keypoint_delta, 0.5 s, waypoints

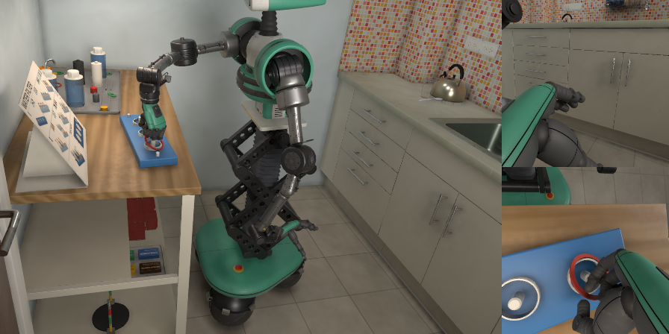R -293 618 1329, -51 82 25, 74 57 -35, 4, tips 18 33 106, 18 59 107, 7 45 64, -11 42 57, -22 41 52. L 341 966 1276, 83 56 -8, -40 48 -78, 96, tips 15 12 123, 21 -106 124, 4 -106 125, -13 -107 122, -28 -104 102. Base. Camera 1532, 6 47 88, 99 -12 0

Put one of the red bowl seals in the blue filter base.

R501472501496497501502502498t500500500i500501501m500499508r500498506l500499503 L500500500 B500500500
